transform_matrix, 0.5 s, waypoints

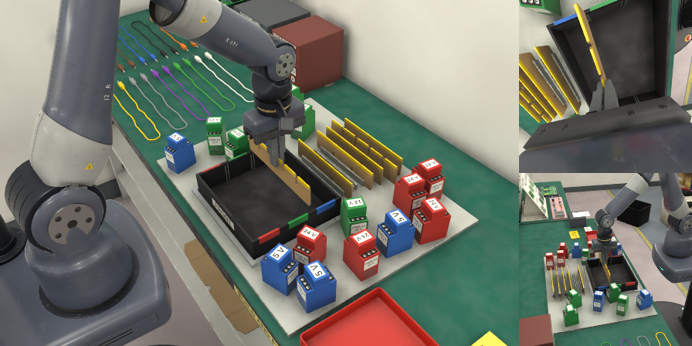R 465 62 116, 0 0 -100, -100 -3 0, 2. Base. Camera 81 -622 756, 34 68 -65, 86 -50 -7
matrix: 0.029 -1.000 0.002 0.465 -1.000 -0.029 -0.001 0.062 0.001 -0.002 -1.000 0.116; gripper: 0.002
base: 0.000 0.000 0.000

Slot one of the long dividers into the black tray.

matrix: 0.029 -1.000 0.002 0.466 -1.000 -0.029 -0.001 0.062 0.001 -0.001 -1.000 0.100; gripper: 0.000
